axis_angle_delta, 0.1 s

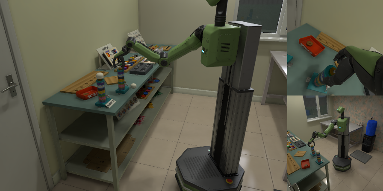R 653 -382 215, 0 0 -100, 79 -61 0, 66, tips 29 6 124, 23 88 125, 6 88 125, -10 40 66. Base. Camera 725 1325 741, -14 -90 -42, -99 16 -2

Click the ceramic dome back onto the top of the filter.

position: -0.6 -0.6 1.3; rotation: 0.01 -0.01 -1.00 1.2; gripper: 6.9; thumb: -1.3 -0.2 0.0; index: 0.0 0.1 0.0; middle: 0.0 0.1 0.0; ring: 0.0 0.0 0.0
base: 0.0 0.0 0.0
